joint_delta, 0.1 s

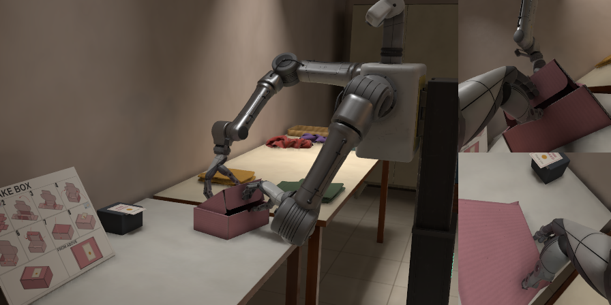R joints 93 31 -118 89 106 -35 47, 612 -49 886, -56 -2 -83, 77 37 -52, 94, tips 10 -5 134, 26 104 136, 7 106 136, -11 107 131. L joints 20 32 -82 104 -71 -70 105, 485 13 887, 77 -18 -61, -59 14 -79, 30, tips 15 -28 134, 24 -75 134, 7 -74 135, -11 -74 131. Torso joints 802. Base. Camera -173 1750 1429, 39 -90 -19, -92 -40 2

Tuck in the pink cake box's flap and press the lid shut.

R523504442551415587626499t501501500i499502500m500500500r500495500 L495501500502510504497505t500502500i500493502m500500500r500500500 B500500500
